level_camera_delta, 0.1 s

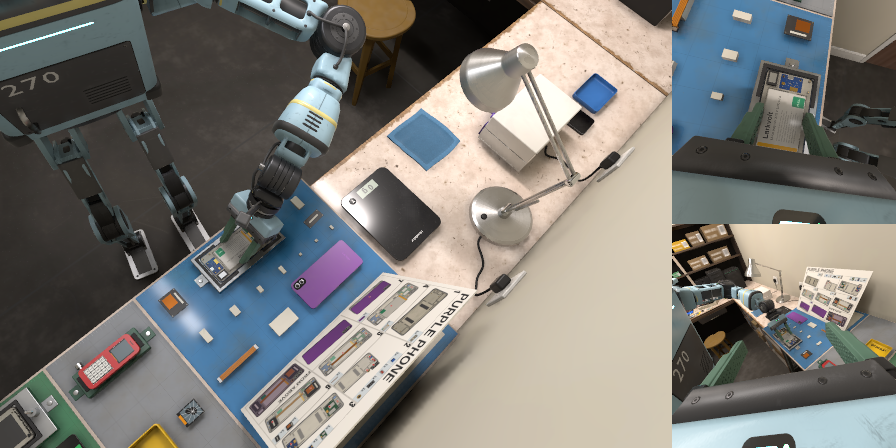R -478 631 222, 94 27 21, 21 2 -98, 110. L -101 992 355, -44 78 -44, -70 1 71, 55. Base. Camera 1027, 11 91 39, 99 -12 0

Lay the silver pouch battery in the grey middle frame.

R500500500 L500500500500500500515 B500500500
